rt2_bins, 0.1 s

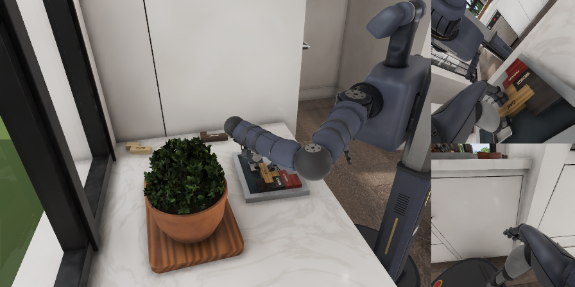R 236 -74 712, -33 49 -81, 83 56 -1, 96, tips 15 -12 123, 21 106 124, 4 106 125, -13 107 122, -28 104 102. L 261 425 930, 14 -11 -98, 59 81 -1, 24, tips 15 -26 125, 24 -66 126, 6 -65 126, -10 -43 56, -22 -42 51. Base. Camera -361 1168 1649, 65 -54 -53, -67 -74 -6

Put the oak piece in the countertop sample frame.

0 128 128 128 128 128 128 0 128 128 128 128 128 128 128 128 128 128 128 128 128 128 128 128 128 128 128 128 128 227 128 134 130 128 125 129 128 124 129 128 128 128 128 128 128 128 128 128
